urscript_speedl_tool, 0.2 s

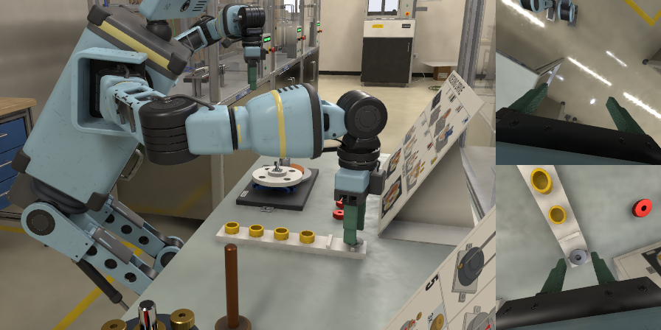R 182 379 759, 1 100 0, 44 -1 90, 47. L 10 246 1582, 0 100 1, -6 -1 100, 110. Base. Camera 422, 0 32 95, 100 1 0

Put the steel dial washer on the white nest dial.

speedl(in_tool([-0.001, -0.006, 0.034, 0.00, 0.00, 0.00]), a=5) # right
rq_move(146) # right
speedl(in_tool([0.000, 0.000, 0.000, 0.00, 0.00, 0.00]), a=5) # left
rq_move(0) # left
set_base([0.000, 0.000, 0.00])
